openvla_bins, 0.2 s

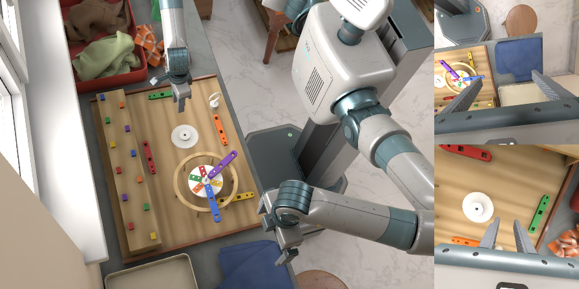R -140 -146 1616, -7 46 88, -39 -83 40, 36. L 137 232 1130, -7 46 89, 29 86 -42, 128. Base. Camera 1465, 7 -46 -89

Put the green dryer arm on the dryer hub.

104 101 152 126 135 143 72 128 128 128 128 128 128 255 128 128 128
